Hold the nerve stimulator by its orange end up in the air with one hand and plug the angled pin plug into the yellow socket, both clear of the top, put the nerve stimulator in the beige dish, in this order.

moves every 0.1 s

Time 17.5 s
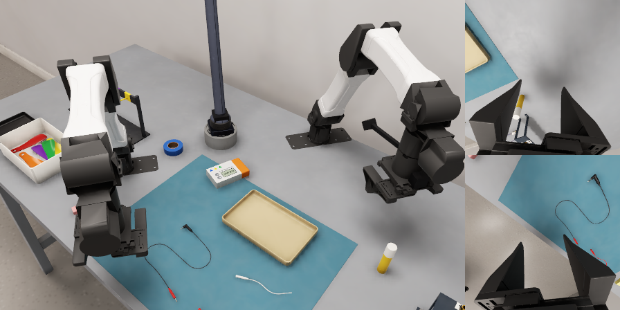C541 R444658369500600501597499523075 L588657403499600501597501523075

R500500500500500500460
R501500501500499500460 L496500502499502500500
R503500504499498501460 L490500505498504501500
R506502507498497502473 L480501511497509501500
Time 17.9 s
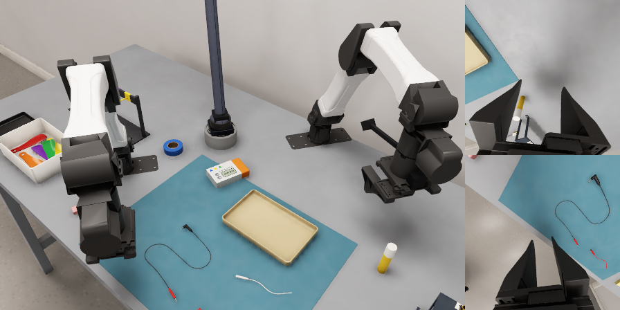C541 R445659369500600501597500524024 L587658404499600500598501521075

R511504512498495502500 L468500516496515502500
R517505516497492502500 L459500521495519502500
R521505519496490503500 L456501523494520502500
R524506522496489503500 L455502525494521502500
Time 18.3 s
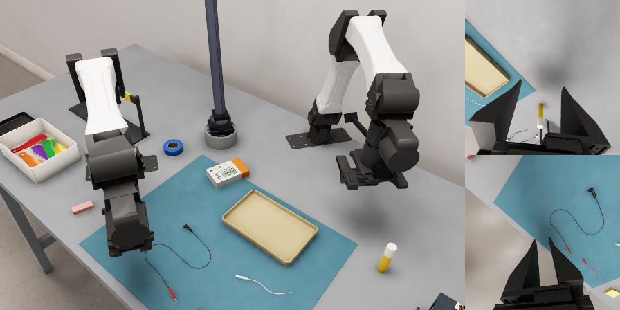C541 R451661375497600499594503533024 L573659411496600496600504500075

R525507523496488504500 L454503527495522502500
R525509523496488504500 L453504527495522502500
R526509523496488504500 L453505527495522502500
R526510523497488503500 L453504527495521502500
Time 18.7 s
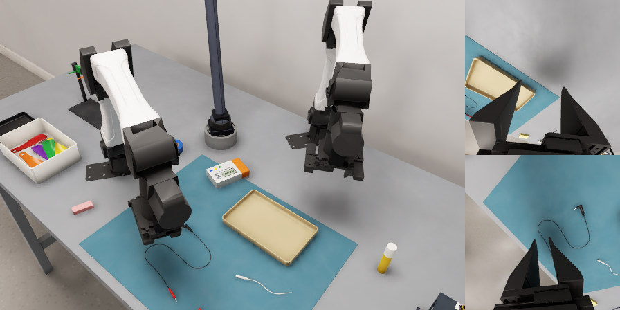C541 R460665382493600495588508546024 L557660419493599492597505475075

R525510523497488503500 L452504528495521502500
R523512523497488503500 L453504527495520502500
R522515522497489504500 L455504527495520502500
R519518520498490504500 L456504526495520502500
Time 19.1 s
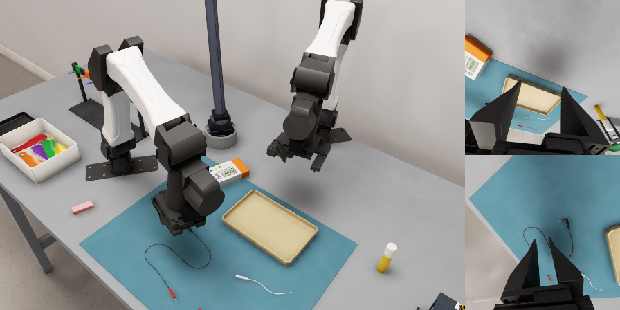C541 R468670390490599492581513558024 L541662428488599489588505452075

R518520517498491504500 L455504527494521502500
R515521514498493503500 L455507527495521501500
R513522513499494503500 L456511527496520500500
R510521511500495503500 L458515525497518500500
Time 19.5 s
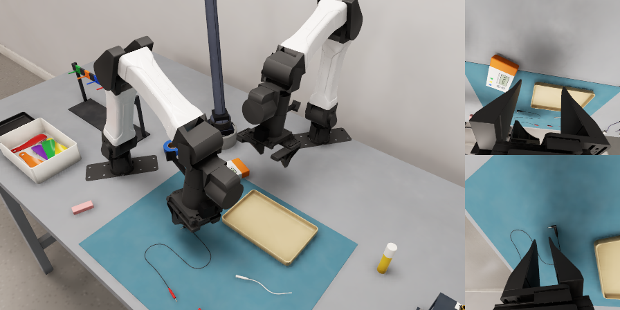C541 R473674394489599489576516564024 L528664436484598487575504434075

R507518510500496503500 L459519525497518500500
R505513507500497502500 L462523524497517500500
R502509505 L465524523497516500500
L470522519497514500500
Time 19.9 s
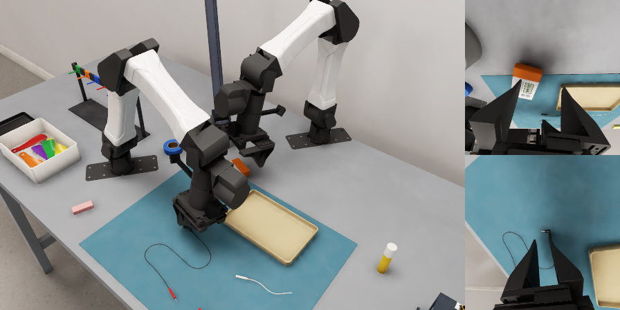C541 R476678397488599489573516567024 L512670444479597487558501418075

L476519515498512500500
R499505501 L484514510498509499500
L492510506
hold
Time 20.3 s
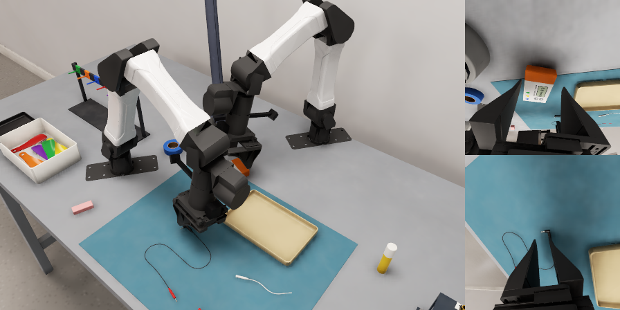C541 R476678397488599489573516567024 L507674448477596486550500413075

hold
L501505501
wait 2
R500505501500500501491 L501504500500501499500
R501506502500499501500 L500504501501501501500
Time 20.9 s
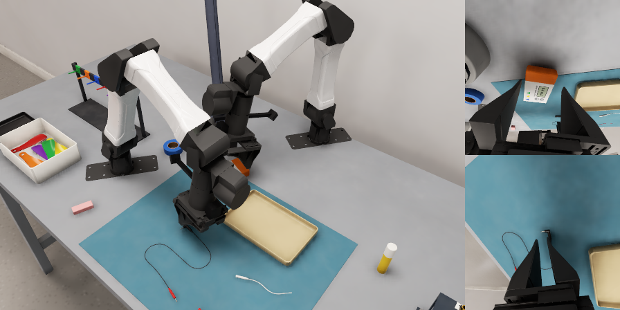C541 R476678397488599489573516567015 L507674448477596487550500413075

R503509503501498500500 L500505501502501503500
R504512504501497498500 L500510503503501503500
R506515504501497497500 L500515502503501503500
R505517503501497497500 L500517501
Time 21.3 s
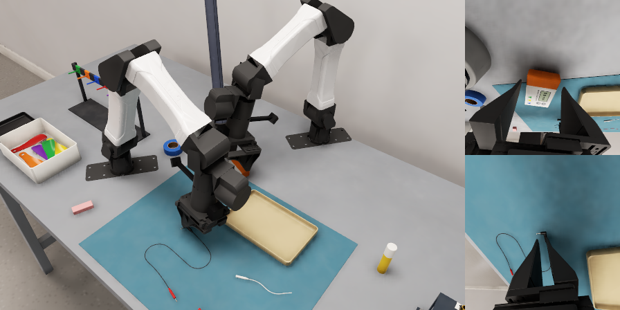C541 R477681397491599488571514569015 L506677448474596490549504413075

R505516502 L501517500
R503514502501498499500 L502517500
R501512503 L502516500
R500510503 L502512501
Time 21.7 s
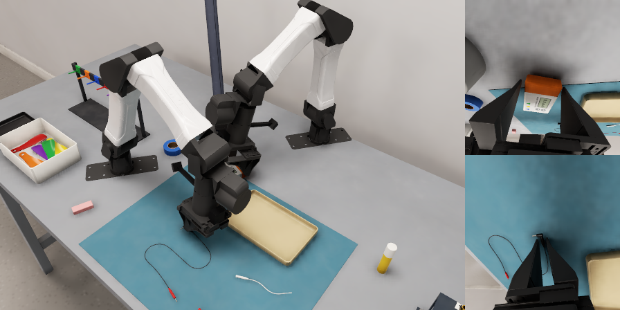C541 R478685397493599488571513569015 L506681448473596489549504413075

L502509501
hold
hold
R500508503 L501504500
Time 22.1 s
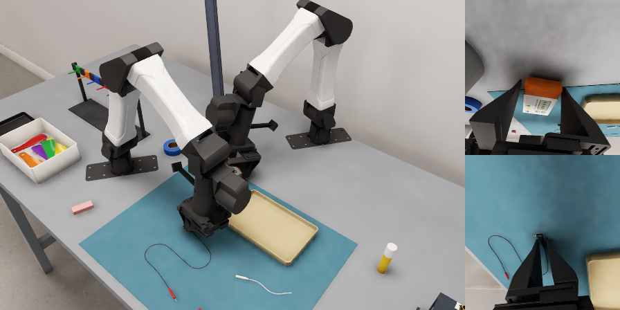C541 R479685397493599488571513569015 L506682448473596489549504413075

R500508503501499501485 L501504500502500499460
L501504500502500499460
L501503500501501500460
L501503500501501500490
L501503500501501499490
L501503500501501499490
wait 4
R500497500501499499500 L499494499500501501500
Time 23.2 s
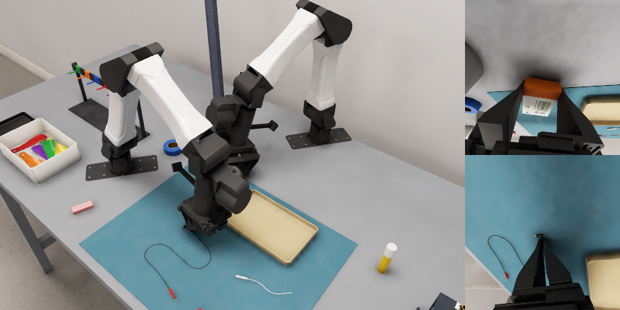C541 R479685397493599488571513569004 L506682448473596490549505413062

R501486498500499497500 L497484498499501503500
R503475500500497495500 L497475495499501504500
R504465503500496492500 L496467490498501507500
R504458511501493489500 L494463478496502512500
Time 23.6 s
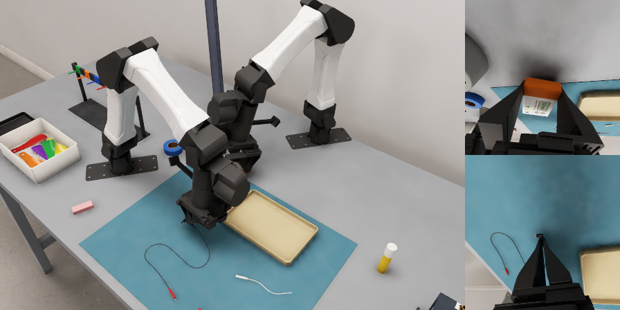C541 R478678399498599490569509572004 L507677447471595491549506413062

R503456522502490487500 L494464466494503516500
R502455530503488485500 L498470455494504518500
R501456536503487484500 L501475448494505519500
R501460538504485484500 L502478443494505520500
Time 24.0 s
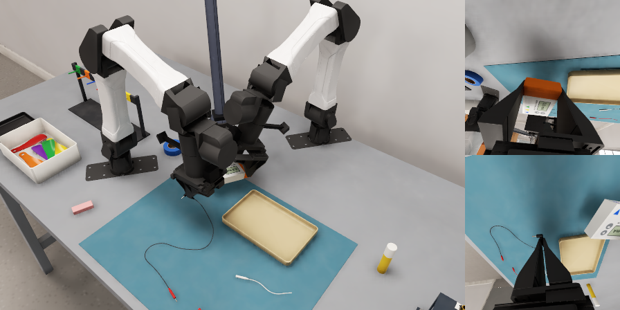C541 R480663407517598492560496580004 L508670434455589489543511411062

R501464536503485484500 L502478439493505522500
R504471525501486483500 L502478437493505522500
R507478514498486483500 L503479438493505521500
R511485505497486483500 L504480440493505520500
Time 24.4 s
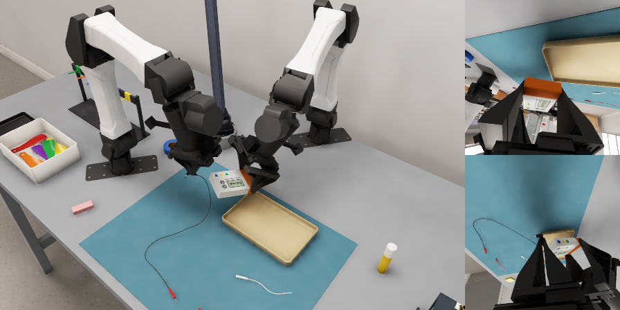C541 R482653415536593497544486589004 L510664415436575488536516408062

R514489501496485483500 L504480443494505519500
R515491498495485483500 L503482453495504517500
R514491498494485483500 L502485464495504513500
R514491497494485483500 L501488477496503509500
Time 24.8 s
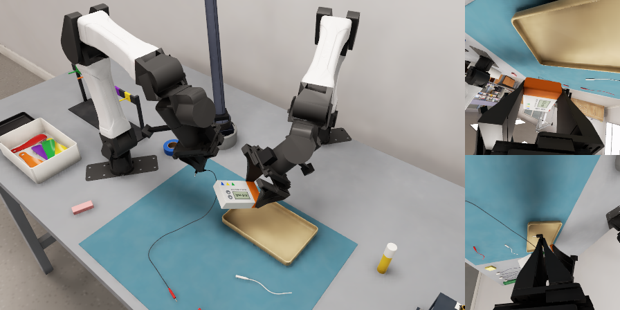C541 R487650414554584500525484596004 L513661402424564488530518406062

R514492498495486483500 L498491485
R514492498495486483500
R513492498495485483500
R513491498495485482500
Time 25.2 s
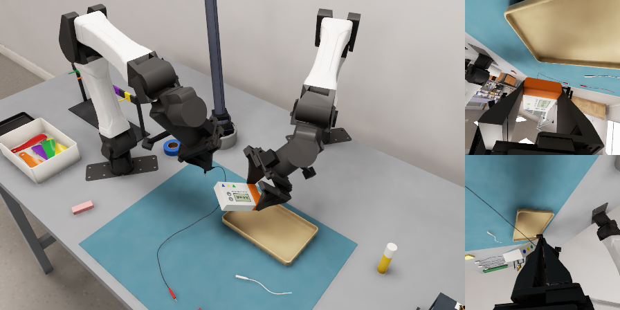C541 R492648413568573506506487599004 L513660400423563488529517406062

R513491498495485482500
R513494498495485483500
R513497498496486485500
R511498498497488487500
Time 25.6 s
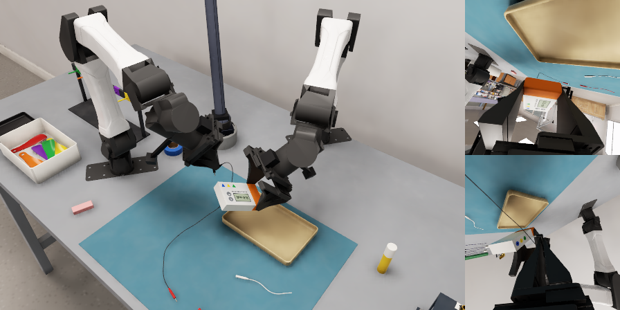C541 R496645413579559515487493599004 L513660400423563488529517406062

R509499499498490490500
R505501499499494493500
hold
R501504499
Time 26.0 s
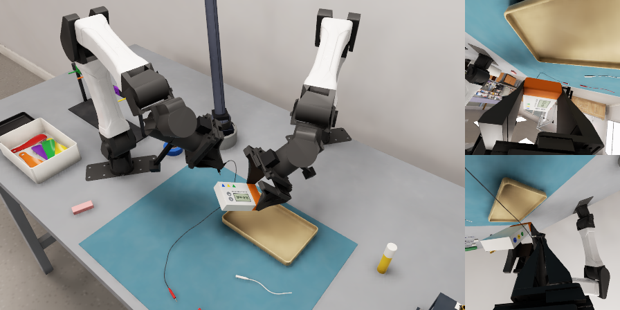C541 R498644412582553519480496598004 L513660400423563488529517406062

hold
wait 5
R502504497499498499500
R503505493497497498500
R505503489496497498500
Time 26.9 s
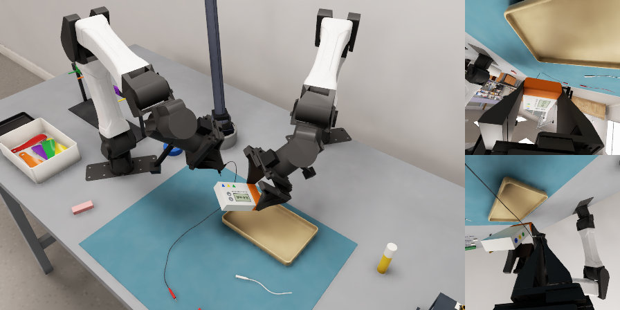C541 R498645412583553519479497598004 L513660400423563488529517406062

R507500486495497497500
R508497487496498497500
R508495487
hold
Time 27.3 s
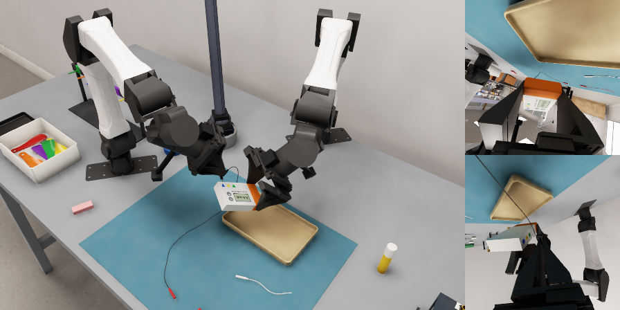C541 R499646408583553519477501597004 L513660400423563488529517406062

R504496493
hold
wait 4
R503496496
R502497496500499499500
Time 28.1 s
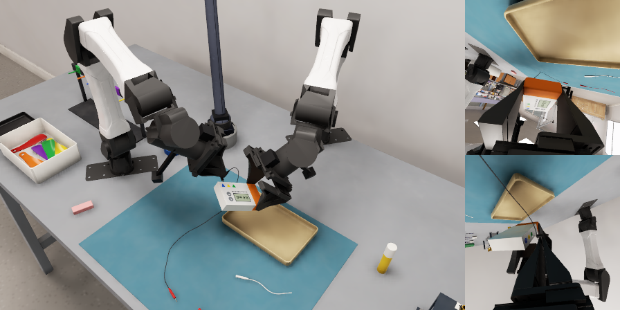C541 R500646407583553519477501597004 L513660400423563488529517406062

R502498495
R502498494
R502498495
R503498495
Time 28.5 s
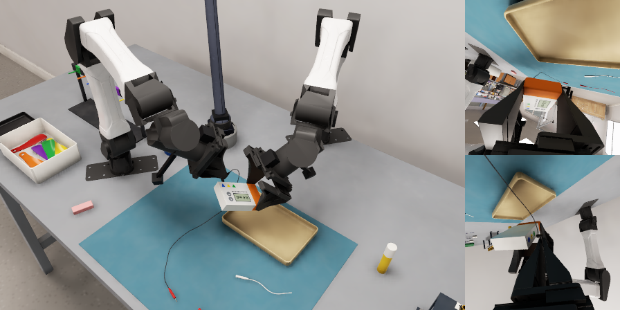C541 R500646406583553519477501597004 L513660400423563488529517406062

R503498495
R503498494 L496494497
R503498490498501499500 L494493500500503504500
R504497487495501498500 L493493503501504504500
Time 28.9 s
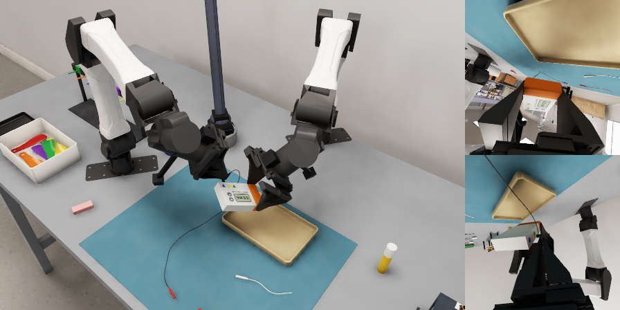C541 R500647406583553520477500597004 L513660400423563488529517406062

R504496487 L492493504
hold
R504496488495501498500
hold
R504495486494501498500 L493492505501504505500
R506493476489503497500 L489491514504506507500
R509490465484504496500 L484490524507509508500
R511487452479506495500 L480488534510511510500
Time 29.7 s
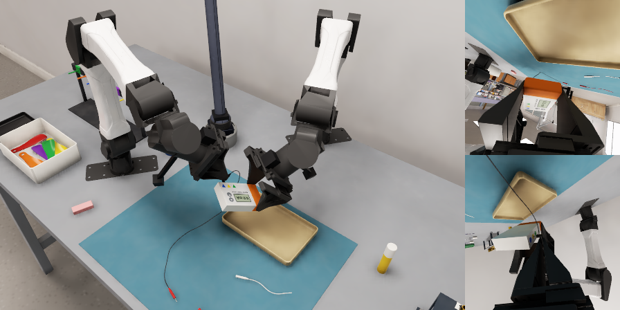C541 R500647405582553519477501597004 L512660400423563489528518406062

R512483441473507493500 L476486544513514512500
R513478432469509492500 L473483552516516514500
R514474423464511491500 L470481560519518516500
R514470419462512491500 L468480564520519517500
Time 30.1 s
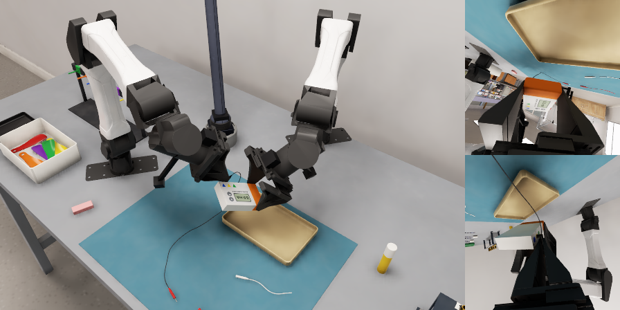C541 R501647403583554518477503597004 L512660401422562491527520406062

R515467414460513490500 L466478568521521518500
R515467414459513490500 L466478569
R514467416460513490500 L467478567521520518500
R514471425465511491500 L470480560518518516500
R513476435470509492500 L473483551515516514500
R511481446475508493500 L477486541512513512500
R510485456479506494500 L480488532509511510500
R508488466485504495500 L484489524506508508500
R505492477490503496500 L489491514503506506500
R503495487495501498500 L493492505500503504500
R501498496499500499500 L497493497498501502500
R500500503502499500500 L500494490496499501500
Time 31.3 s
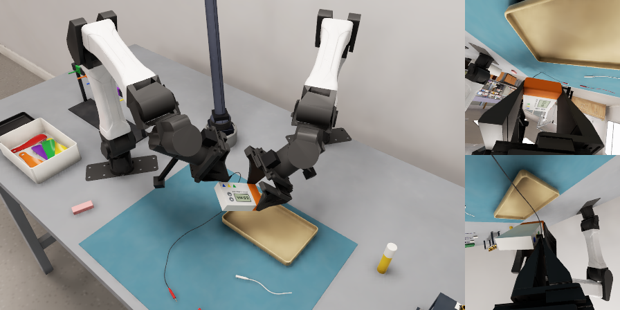C541 R501647404583553520476500597004 L513660400423563488529518406062

R498501508505498501500 L502494486494497500500
R498501509 L502494485
R498501507 L501494487
R500500500501500500500 L497493494496500502500
R502498494498501499500 L494493501498502503500
R502498492497501499500 L494493502499503503500
hold
L495493501499502503500
hold
R502498493497501499510
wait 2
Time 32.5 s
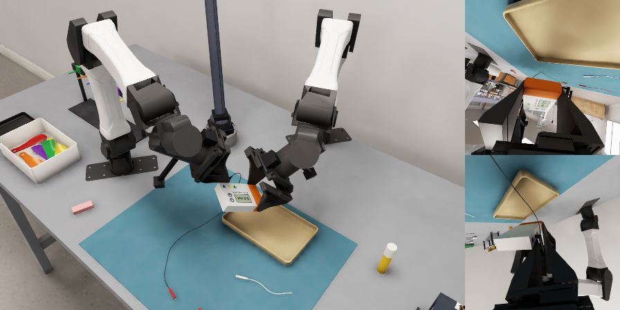C541 R501647404583553520476500597014 L513660399423563488529518406062

hold
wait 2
R501496493497500498500 L495493504
R499493494498500498500 L495494506500503503500
R495489493497500498500
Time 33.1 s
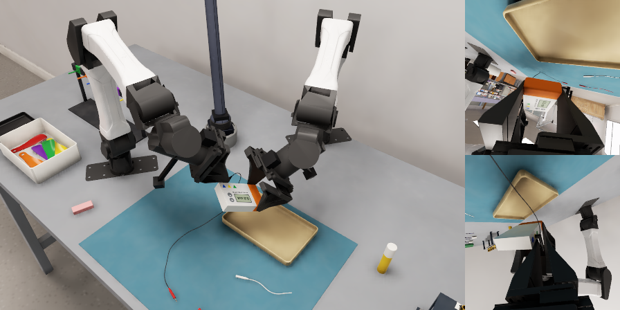C541 R501646404583552521476500597014 L513660400423563488529518406062

R491486492
R487482495 L497495507500502502500
R483480500 L498496508501500501500
R481480513498500499500 L500498508500498498500
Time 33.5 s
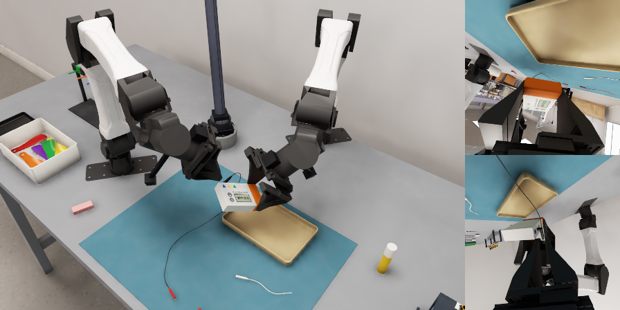C541 R497644403583553520476501597014 L513661400423563489529519406062

R479482526500500500516 L503499506500494495500
R479481535 L507502504500491492500
R479484540 L511506503501488490500
R482487538 L514509505502487488500
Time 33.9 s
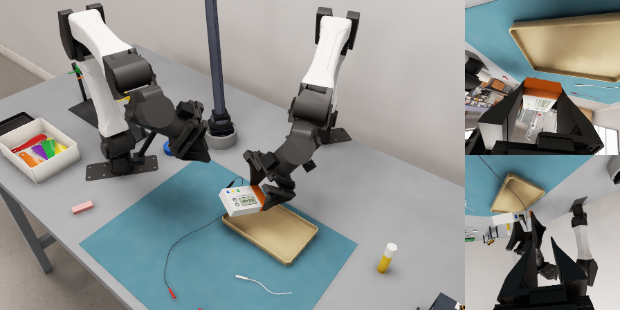C541 R490635414583552519477502597030 L516665403433572483542518411062

R486490533 L516511507503486486500
R490495522 L516512507502485485500
L517512506502485485500
R496501506 L517515506503484485500
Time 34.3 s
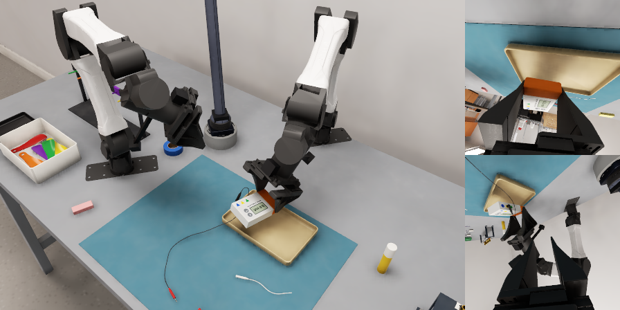C541 R487633420583552519476502597030 L522670405449583478558513419062

R498502504 L517517506504485485500
L514515504503487488500
L511512503503490490500
L507509503
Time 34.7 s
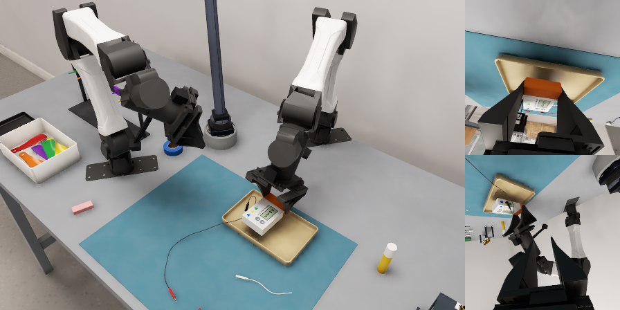C541 R487633421583552519476502597030 L528675406468591474572505431062

L503507503502497497500
hold
L499504501501499499500
hold
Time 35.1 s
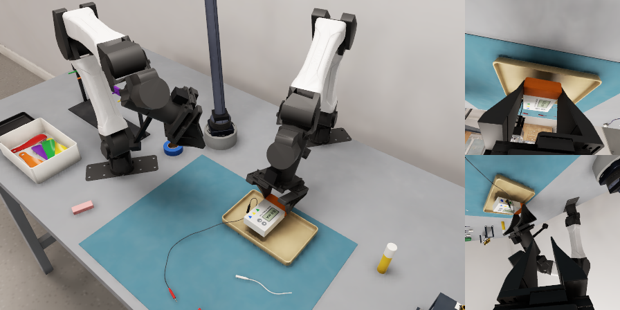C541 R487633421583552519476502597030 L528676407470592474573505432062

hold
hold
L500504498499499500500
L500506496
L501511494498498500500
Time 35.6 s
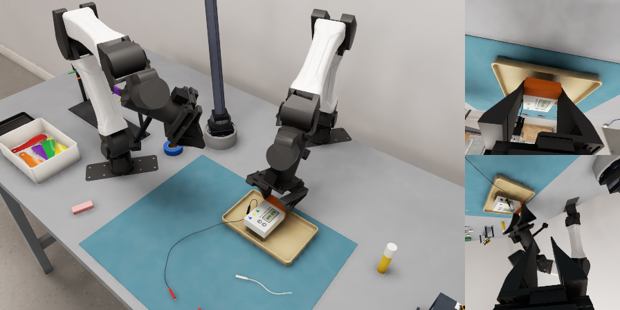C541 R487633421583552519476502597030 L529677406470592474573504432062

L502514493
L502514494498498500500
L502512494
L501509495498499500500
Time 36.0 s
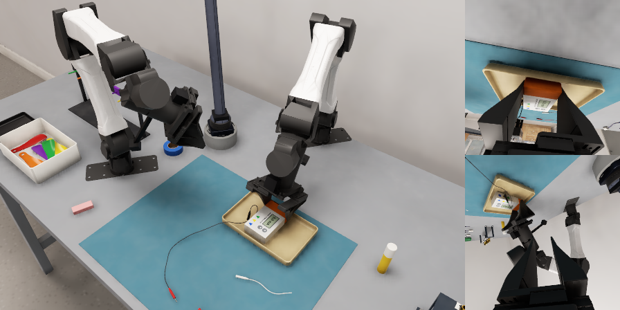C541 R487633421583552519476502597030 L529681405471592473574503433062

L501506495
L501504496
hold
hold
L501503497499499500513
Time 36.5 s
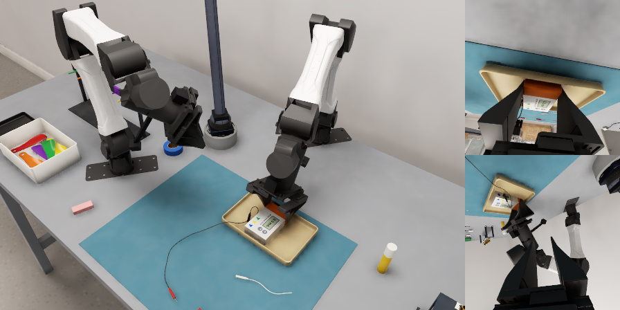C541 R487633421583552519476502597030 L529682405471591472574503433062

hold
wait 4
L501498498499499500500
L501488497498500501500
L502478498497500501500
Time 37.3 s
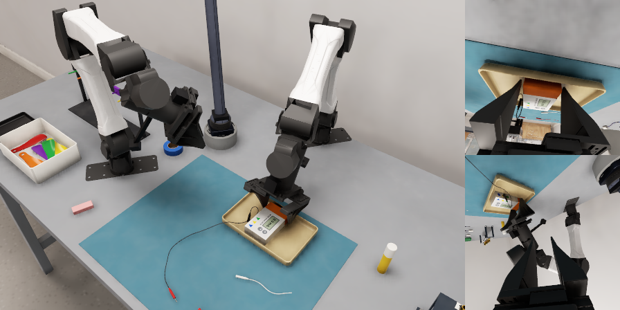C541 R487633421583552520476502597030 L529681404470591471574503433075

L503467501497501502500
L504459502
L504454503
L504457504
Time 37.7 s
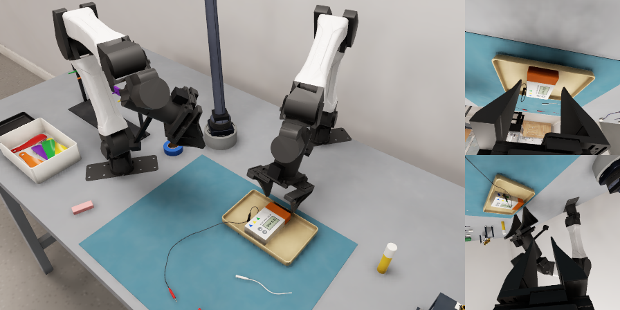C541 R487633421583552520476502597030 L530673406470591471574503433075

L504464504
L503474503
L502483501
hold
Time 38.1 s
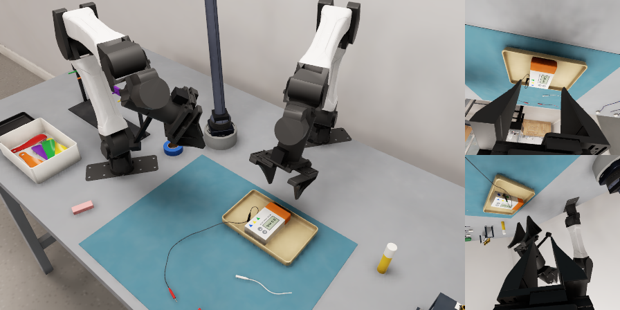C541 R487633421583552520476502597030 L531663407470590470574503433075

hold
hold
hold
hold
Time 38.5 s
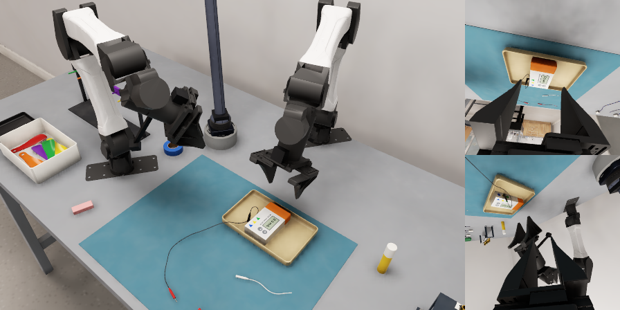C541 R487633421583552520476502597030 L532663408470591470574503433075

hold
hold
hold
hold
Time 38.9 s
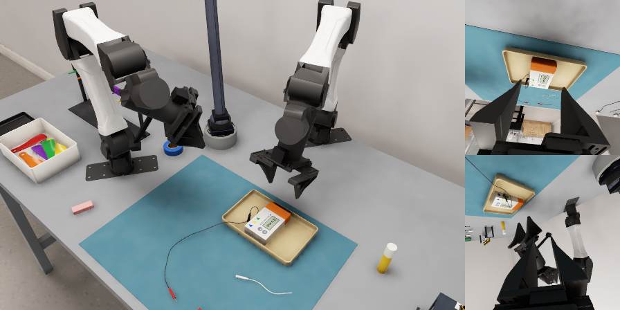C541 R487633421583552520476502597030 L532663408470591470574503433075

done
